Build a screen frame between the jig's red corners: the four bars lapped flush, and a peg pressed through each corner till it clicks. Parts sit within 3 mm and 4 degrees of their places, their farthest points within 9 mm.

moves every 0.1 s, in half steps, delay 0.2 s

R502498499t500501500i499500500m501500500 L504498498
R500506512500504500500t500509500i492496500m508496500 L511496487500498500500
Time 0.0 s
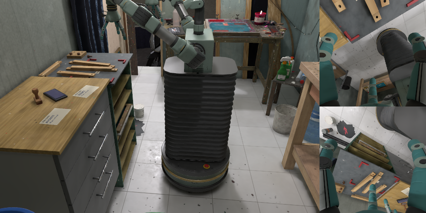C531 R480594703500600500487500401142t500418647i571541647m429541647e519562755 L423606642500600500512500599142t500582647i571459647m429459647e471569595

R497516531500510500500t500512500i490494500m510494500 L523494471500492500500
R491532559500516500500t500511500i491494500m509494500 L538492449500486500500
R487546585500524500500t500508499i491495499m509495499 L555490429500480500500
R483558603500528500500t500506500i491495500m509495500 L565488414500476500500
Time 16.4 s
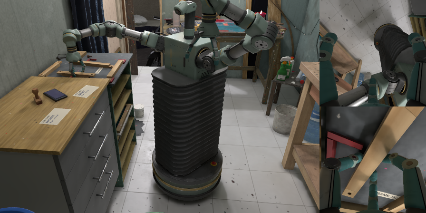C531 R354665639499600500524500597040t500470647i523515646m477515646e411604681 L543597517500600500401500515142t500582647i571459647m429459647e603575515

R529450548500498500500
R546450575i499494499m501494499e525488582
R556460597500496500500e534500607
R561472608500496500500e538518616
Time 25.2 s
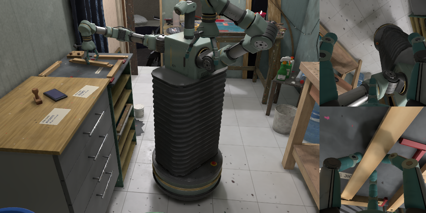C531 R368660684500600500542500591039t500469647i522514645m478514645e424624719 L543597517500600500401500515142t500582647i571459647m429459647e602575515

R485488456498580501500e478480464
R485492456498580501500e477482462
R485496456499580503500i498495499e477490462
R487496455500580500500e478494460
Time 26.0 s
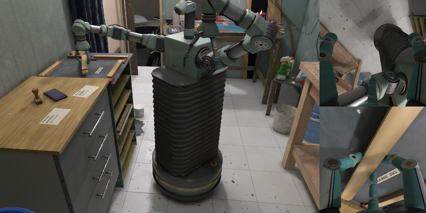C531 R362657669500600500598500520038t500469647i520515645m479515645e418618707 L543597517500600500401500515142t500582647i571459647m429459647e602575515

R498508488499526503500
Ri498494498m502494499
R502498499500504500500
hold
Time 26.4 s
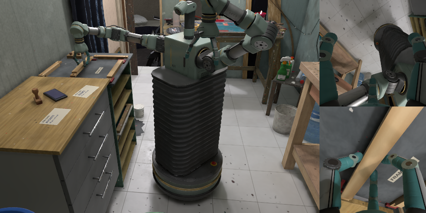C531 R360659664499600500599501489038t500469647i520515645m479515645e416619704 L543597517500600500401500515142t500582647i571459647m429459647e602576515

hold
R504504500
R504512500499498503500
R504518503i499494499
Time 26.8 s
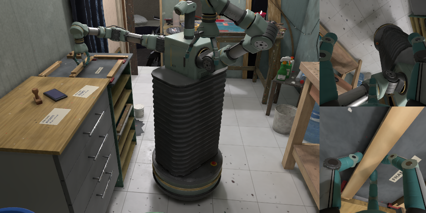C531 R360659664499600500599501487038t500469647i520514645m479514645e416619703 L543597517500600500401500515142t500582647i571459647m429459647e602575515

R501518502
R501516502
R502514499i497496499m503496499
hold
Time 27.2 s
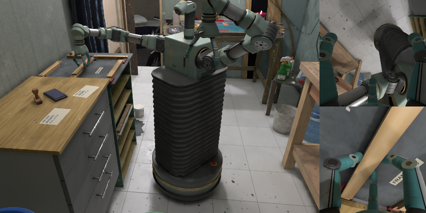C531 R360662664498600500599502488038t500469647i520514645m479514645e416621704 L543597517500600500401500515142t500582647i571459647m429459647e602575515

R502502499
hold
hold
hold
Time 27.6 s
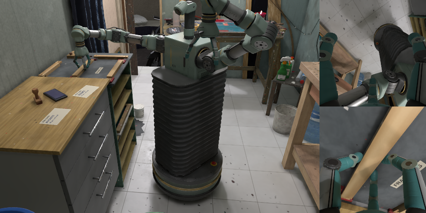C531 R360665664498600500599502488038t500469647i520515645m480515645e416622705 L543597517500600500401500515142t500582647i571459647m429459647e602575515

R503498501t500504499i499497499m501497499
Rt500499500i500499500m500499500
Rt500498500i501501500m499501500
Rt500498500i503502500m497502500
Rt500497500i504502500m496502500
Rt500493500i509504501m491504501
Ri510504501m490504501
Rt500496499i509503501m491503501
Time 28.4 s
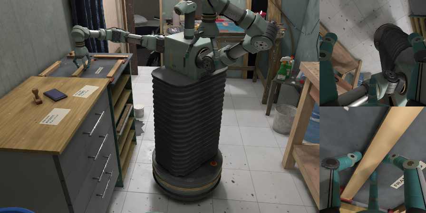C531 R360665664498600500599502488045t500465647i523517645m477517645e416622705 L543597517500600500401500515142t500582647i571459647m429459647e602576515

hold
Ri503500501
R503486501500502500500t500501500
R504466503i501500500
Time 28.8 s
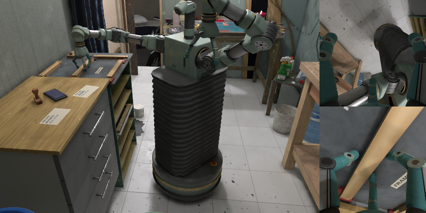C531 R360665664498600500599502488062t500460646i533520646m467520646e416622705 L543597517500600500401500515142t500582647i571459647m429459647e602575515

R514448517498516501500m499500500
R535442543496538500500
R554450569493560499500
R567466584492574498500
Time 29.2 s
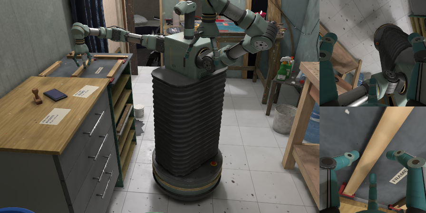C531 R361659665498600499598502483062t500461647i534520646m466520646e416620705 L543597517500600500401500515142t500582647i571459647m429459647e602575515

R571482591491578496500t500502500i498498500m502498500
R572492593491580496500t500506499i493496499m507496499
R572496593490582494500t500502500i498499500m502499500
R573496592490582494500t500499500i501500500m499500500
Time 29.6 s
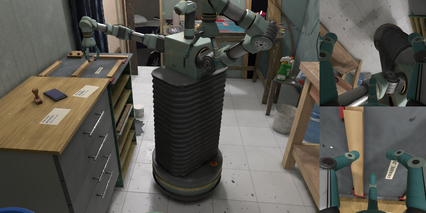C531 R372654680498600495582499442060t500462647i533519646m467519646e424621719 L543597517500600500401500515142t500582647i571459647m429459647e602575515

R573498592491582491500
R573498592491582491500t500499500
R571498589490580490500
R570498587490578490500e584506557 Le497498499
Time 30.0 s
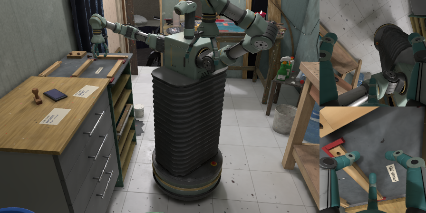C531 R384654696498599490544492411058t500463646i532518646m468518646e438625734 L543597517500600500401500515142t500582647i571459647m429459647e602575515

R563498577492568489500e578496546
R551496563495556491500e565488535
R534496541497536495500e542492523
R518496520498518496500
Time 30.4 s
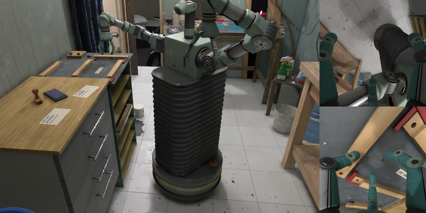C531 R395654711498599485500485401059t500463646i532518646m467518646e453626745 L543597517500600500401500515142t500582647i571459647m429459647e602575515

R507496508499506498500
hold
R503498501
hold
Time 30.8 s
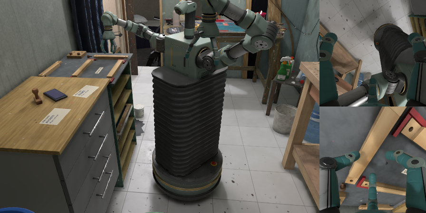C531 R398654715498599484487484402059t500463646i532518646m467518646e458625748 L543597517500600500401500515142t500582647i571459647m429459647e602575514

R502508499
R502526499501500502500
R502544499
R503552501
R503542501
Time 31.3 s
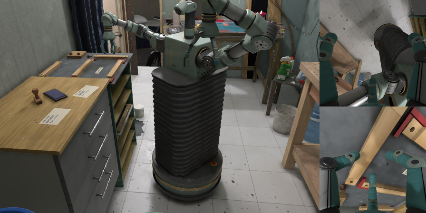C531 R398656715498599484487484402059t500463646i532518646m467518646e458626748 L543597517500600500401500515142t500582647i571459647m429459647e602575515

hold
R502506499
hold
Rt500508500i493497500m507497500
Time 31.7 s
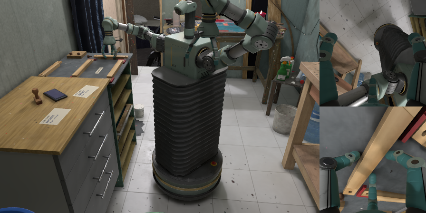C531 R398664715498599485487484402059t500463646i532518646m467518646e460629749 L543597517500600500401500515142t500582647i571459647m429459647e602575514

Rt500501500i498499500m502499500
Rt500505499i494497499m506497499
Rt500504500i496498500m503498500
hold
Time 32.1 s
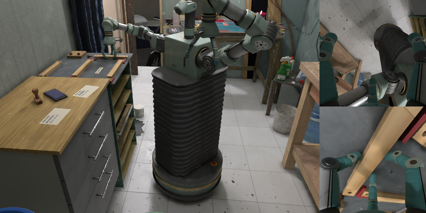C531 R398664715498599485487484402051t500467646i529517646m471517646e460629749 L543597517500600500401500515142t500582647i571459647m429459647e602575514

Rt500498501i497498501m503498501
Ri497497500
Rt500498500i497497500m504497500
R503498501t500505499i497498499m502498499
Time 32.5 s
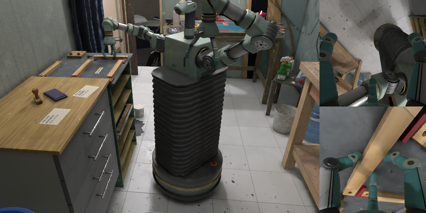C531 R398664715498599485487485402046t500467647i526516647m474516647e460629749 L543597517500600500401500515142t500582647i571459647m429459647e602575514

Rt500509497i494496497m506496497
Rt500511497i492495496m508495496
Rm507495497
hold
